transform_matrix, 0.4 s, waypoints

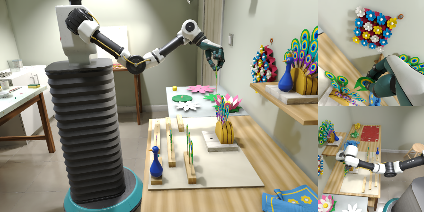R 620 -405 1109, -1 -41 -91, 98 -19 7, 0, tips 15 41 124, 23 53 125, 6 51 126, -10 41 57, -22 41 52. Base. Camera 128 -1397 1332, 19 92 -35, 97 -22 -4
matrix: 0.202 0.979 -0.011 0.620 0.894 -0.189 -0.407 -0.405 -0.401 0.072 -0.913 1.109; gripper: 0.000; thumb: 0.015 0.041 0.124; index: 0.023 0.053 0.125; middle: 0.006 0.051 0.126; ring: -0.010 0.041 0.057; little: -0.022 0.041 0.052
base: 0.000 0.000 0.000

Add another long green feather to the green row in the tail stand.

matrix: 0.207 0.978 0.004 0.648 0.897 -0.188 -0.400 -0.455 -0.390 0.087 -0.917 1.067; thumb: 0.017 0.057 0.117; index: 0.022 0.046 0.122; middle: 0.005 0.042 0.121; ring: -0.011 0.042 0.056; little: -0.021 0.041 0.052
